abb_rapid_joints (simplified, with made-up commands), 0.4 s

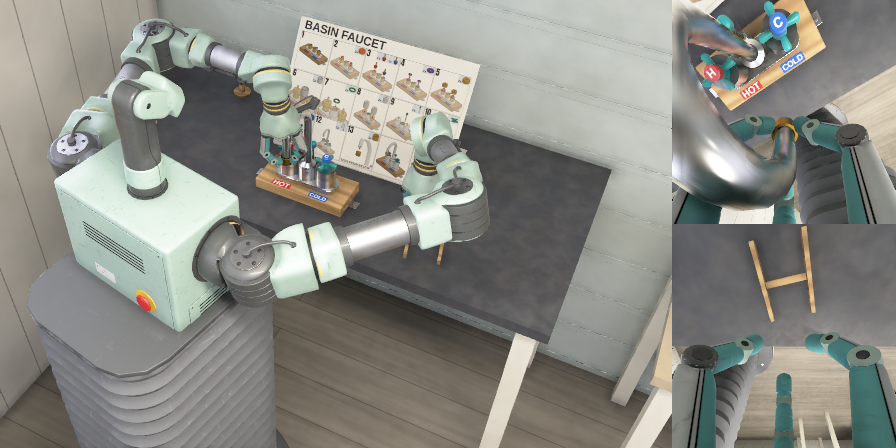R joints 105 41 -113 92 -107 92 -52, 540 -261 979, 0 0 -100, -33 -95 0, 50, tips 0 -32 146, 29 17 146, -29 17 146. L joints 97 27 -90 109 -124 106 -33, 478 71 1021, 12 -5 -99, 14 -99 6, 21, tips 0 19 146, 16 -9 146, -16 -8 145. Torso joints 385. Base. Camera -598 -828 2205, 58 40 -71, 60 -80 3
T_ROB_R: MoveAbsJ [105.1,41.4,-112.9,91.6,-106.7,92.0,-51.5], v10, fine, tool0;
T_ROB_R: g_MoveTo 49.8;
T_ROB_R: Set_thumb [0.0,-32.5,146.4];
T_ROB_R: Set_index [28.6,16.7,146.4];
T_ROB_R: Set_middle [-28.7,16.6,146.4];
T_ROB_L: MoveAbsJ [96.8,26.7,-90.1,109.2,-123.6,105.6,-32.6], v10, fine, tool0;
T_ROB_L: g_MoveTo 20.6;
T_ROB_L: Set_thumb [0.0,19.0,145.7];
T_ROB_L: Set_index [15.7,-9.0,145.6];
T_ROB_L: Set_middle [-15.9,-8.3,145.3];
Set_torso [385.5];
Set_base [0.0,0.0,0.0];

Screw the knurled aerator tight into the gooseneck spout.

T_ROB_R: g_MoveTo 50.2;
T_ROB_R: Set_thumb [0.0,-32.7,146.4];
T_ROB_R: Set_index [29.0,16.8,146.5];
T_ROB_R: Set_middle [-28.9,16.8,146.5];
T_ROB_L: MoveAbsJ [97.3,26.7,-89.9,109.0,-123.2,106.0,-32.8], v20, fine, tool0;
T_ROB_L: g_MoveTo 5.7;
T_ROB_L: Set_thumb [0.0,5.7,139.3];
T_ROB_L: Set_index [0.1,0.5,136.6];
T_ROB_L: Set_middle [0.6,1.2,135.3];
Set_base [0.2,0.0,0.0];
